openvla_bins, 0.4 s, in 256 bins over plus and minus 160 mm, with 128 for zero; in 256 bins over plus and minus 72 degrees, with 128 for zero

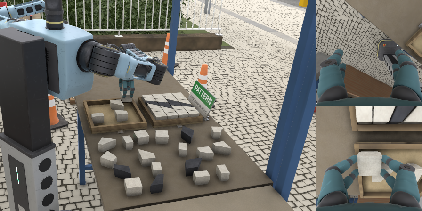R -162 -65 1779, -7 90 44, 32 44 -84, 48, tips 19 -31 131, 19 33 131, -19 33 131, -19 -31 131. L -538 -304 1819, -7 90 43, 80 31 -52, 112, tips 19 66 131, 19 -66 131, -19 -66 131, -19 66 131. Base. Camera 1646, 7 -90 -44

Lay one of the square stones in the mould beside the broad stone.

127 143 135 128 128 128 75 128 128 128 128 128 128 128 128 128 128 128 128 128 128 128 128 128 128 255 128 128 128 128 128 128 128 128 128 128 128 128 128 128 128
